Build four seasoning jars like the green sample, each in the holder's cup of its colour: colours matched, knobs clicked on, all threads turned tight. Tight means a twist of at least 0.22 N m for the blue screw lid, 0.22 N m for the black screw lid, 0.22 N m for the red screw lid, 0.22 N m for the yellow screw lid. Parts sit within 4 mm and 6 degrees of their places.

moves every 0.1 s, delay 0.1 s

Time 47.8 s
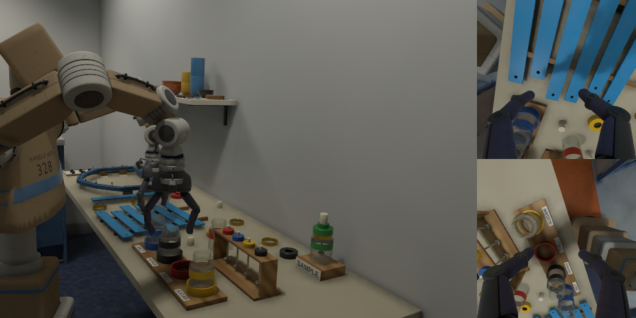C510 R464591506500600500401500487072t500455646i500544647e424504470 L434606605500600500561500580072t500544646i500456646e406516647

hold
B502502504
B507507515
B514514532
B521522547
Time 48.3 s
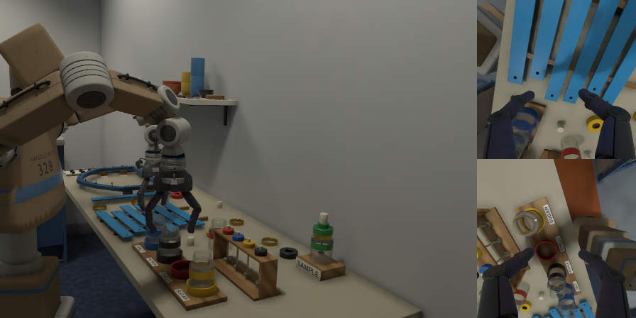C510 R465591509500600500401500485072t500455646i500544647e427504472 L433606607500600500559500581072t500544646i500456646e405516649

B526528558
B529532567
B530533570
B529532568
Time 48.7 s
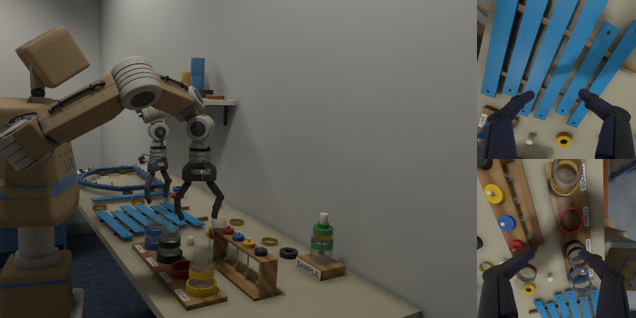C510 R479591542500600500405500469072t500455646i500544647e446504499 L431607634500600500545500589072t500544646i500456646e396516670

L498498499 B526528560
B522523550
B515516534
B508509518
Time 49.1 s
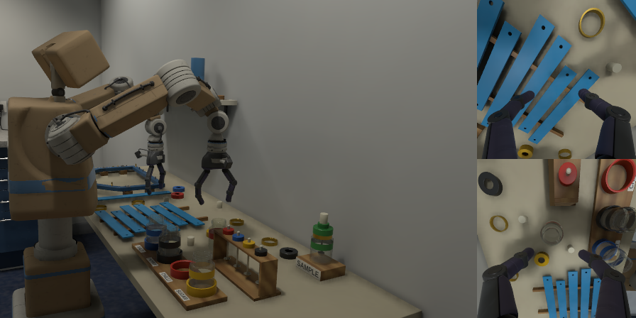C510 R486591580500600499412500453072t500455646i500544647e462504531 L423606662500600500529500596072t500544646i500456646e382516691

hold
hold
hold
hold
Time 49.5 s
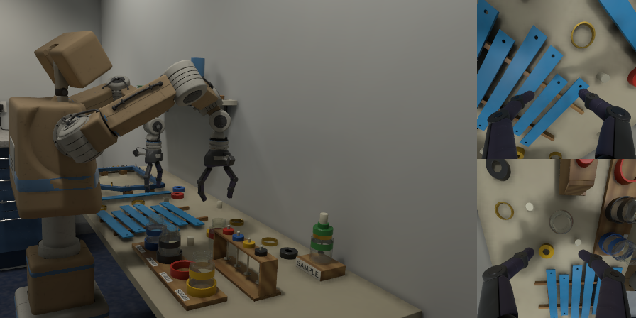C510 R487591586500600500414500450072t500455646i500544647e465504537 L421606666500600500525500597072t500544646i500456646e380515694

hold
hold
hold
L490489509t500499500i500501500
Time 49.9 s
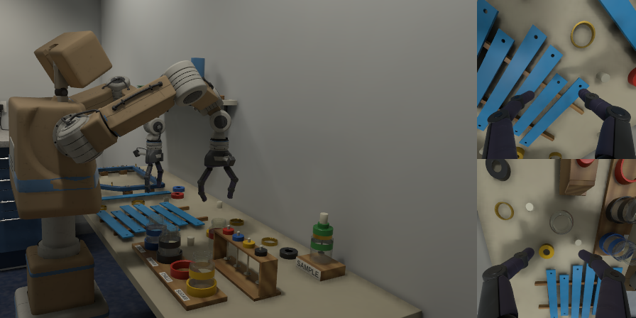C510 R487591586500600500414500450072t500455646i500544647e465504537 L422606666500600500525500597072t500544646i500456646e380516694

L480482522
L470489533
L464505538i500501500
L466521536
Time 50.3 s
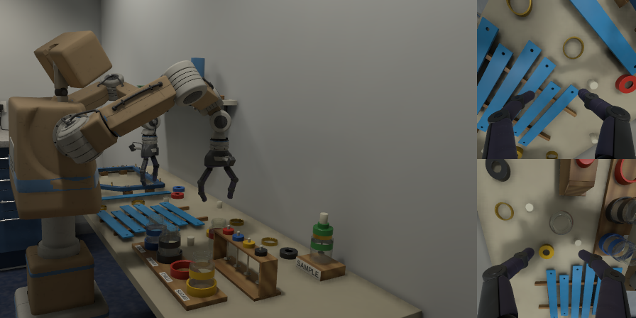C510 R487591586500600500414500450072t500455646i500544647e465504537 L414602674501600500526500597071t500543646i500456646e370514701

L471532531
L481538520e490521512
L490537509e502520505
L496523503
